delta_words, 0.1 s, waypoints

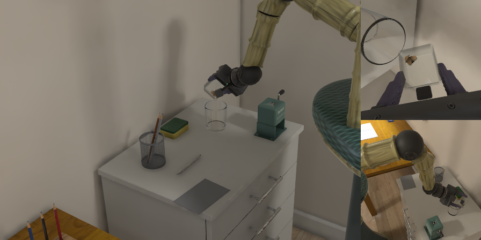R 99 828 1747, -41 52 75, -71 -70 10, 61. Camera 986, -2 48 88, 100 5 0

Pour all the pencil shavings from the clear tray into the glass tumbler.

R down 4 near 17 tipaway 18 tipright 1 close 2
